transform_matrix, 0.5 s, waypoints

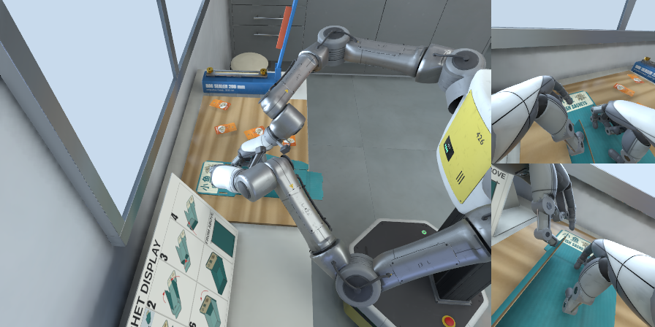R 691 -56 19, 3 20 -98, 100 -4 2, 28, tips 15 20 122, 17 81 123, 7 47 80, -11 43 72. L 742 -1 83, -12 -59 -80, -99 14 4, 41, tips 12 -10 128, 16 -88 129, 7 -47 81, -11 -43 71. Base. Camera 623 670 932, 7 -64 -76, -100 -8 -3
right matrix: 0.039 0.999 0.028 0.691 0.978 -0.044 0.204 -0.056 0.205 0.020 -0.979 0.019; gripper: 0.028; thumb: 0.015 0.020 0.122; index: 0.017 0.081 0.123; middle: 0.007 0.047 0.080; ring: -0.011 0.043 0.072
left matrix: -0.091 -0.989 -0.117 0.742 -0.797 0.142 -0.586 -0.001 0.597 0.040 -0.802 0.083; gripper: 0.041; thumb: 0.012 -0.010 0.128; index: 0.016 -0.088 0.129; middle: 0.007 -0.047 0.081; ring: -0.011 -0.043 0.071
base: 0.000 0.000 0.000

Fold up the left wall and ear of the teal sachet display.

right matrix: 0.031 0.999 0.028 0.692 0.979 -0.036 0.202 -0.057 0.203 0.021 -0.979 0.011; gripper: 0.027; thumb: 0.015 0.020 0.125; index: 0.016 0.081 0.124; middle: 0.007 0.047 0.081
left matrix: -0.122 -0.984 -0.132 0.654 -0.842 0.173 -0.510 0.049 0.525 0.049 -0.850 0.105; gripper: 0.066; thumb: 0.009 0.006 0.134; index: 0.016 -0.108 0.135; middle: 0.007 -0.047 0.080; ring: -0.011 -0.043 0.072
